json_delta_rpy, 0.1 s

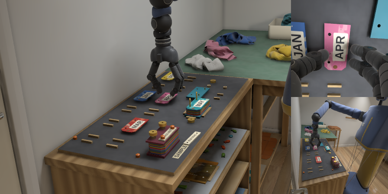R 730 -129 60, -3 0 -100, -98 -21 3, 39, tips 0 -32 176, 15 30 178, -15 30 178. Base. Camera -189 1099 617, 60 -72 -36, -78 -62 -6

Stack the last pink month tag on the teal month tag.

{"arm": {"position": {"x": 0.0, "y": -0.4, "z": -0.5}}}
